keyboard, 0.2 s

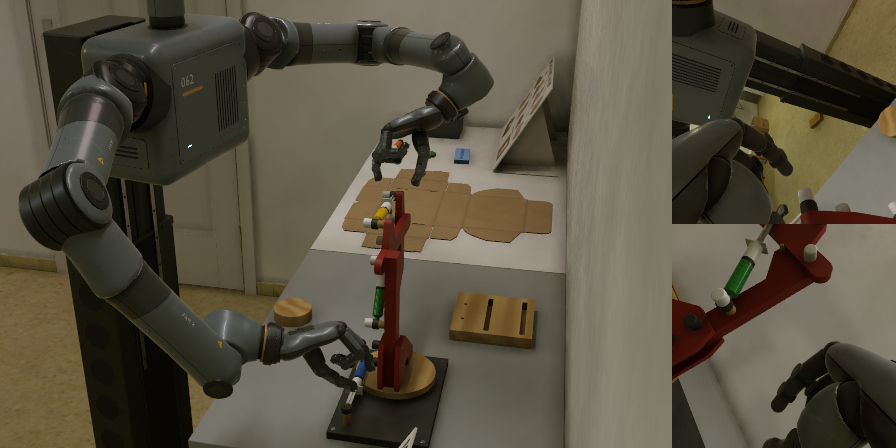R 26 766 1138, 68 71 -18, 72 -61 33, 12, tips 16 27 123, 25 67 125, 6 44 75, -13 40 67. L 105 562 1483, -18 85 -49, 98 12 -15, 34, tips 17 -12 124, 27 -81 125, 6 -44 75, -13 -41 67. Base. Camera 907, -1 41 91, 100 1 0

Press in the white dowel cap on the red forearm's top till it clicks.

L> a3 f13 s7 k1 q1 x6 thumb 0 -5 0 index 0 3 0
